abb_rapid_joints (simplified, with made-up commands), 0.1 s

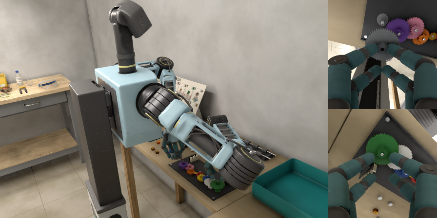R joints 36 56 -66 132 -126 91 114, 314 -175 71, 0 0 -100, -71 70 0, 20, tips 19 -18 131, 19 18 131, -19 18 131, -19 -18 131. L joints 90 20 -120 133 -112 69 48, 232 44 80, 0 0 -100, 35 -94 0, 11, tips 18 14 131, 19 -14 131, -19 -9 129, -19 8 129. Torso joints 797. Base. Camera -250 -930 727, 39 85 -36, 89 -45 -8
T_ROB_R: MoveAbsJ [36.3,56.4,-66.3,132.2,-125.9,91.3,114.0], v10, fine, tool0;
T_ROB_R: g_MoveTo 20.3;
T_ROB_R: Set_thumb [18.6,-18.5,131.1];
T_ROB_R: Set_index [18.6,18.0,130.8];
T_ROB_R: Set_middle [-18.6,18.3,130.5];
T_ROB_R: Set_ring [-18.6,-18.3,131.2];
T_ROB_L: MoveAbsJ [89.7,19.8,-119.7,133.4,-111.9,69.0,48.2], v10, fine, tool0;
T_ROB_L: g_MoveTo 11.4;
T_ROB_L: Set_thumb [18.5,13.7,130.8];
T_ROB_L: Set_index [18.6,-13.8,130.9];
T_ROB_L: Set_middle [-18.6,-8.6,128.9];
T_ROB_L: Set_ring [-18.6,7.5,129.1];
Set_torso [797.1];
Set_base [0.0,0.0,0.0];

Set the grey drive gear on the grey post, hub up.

T_ROB_R: g_MoveTo 20.2;
T_ROB_R: Set_thumb [18.6,-18.1,130.9];
T_ROB_R: Set_index [18.6,18.1,130.8];
T_ROB_R: Set_middle [-18.6,18.1,130.2];
T_ROB_R: Set_ring [-18.6,-18.1,131.3];
T_ROB_L: MoveAbsJ [90.5,22.0,-120.1,132.0,-110.9,67.8,44.3], v100, fine, tool0;
T_ROB_L: g_MoveTo 0.0;
T_ROB_L: Set_thumb [18.5,10.8,129.9];
T_ROB_L: Set_index [18.6,-8.6,129.1];
T_ROB_L: Set_middle [-18.6,-8.9,128.8];
T_ROB_L: Set_ring [-18.6,7.9,129.1];
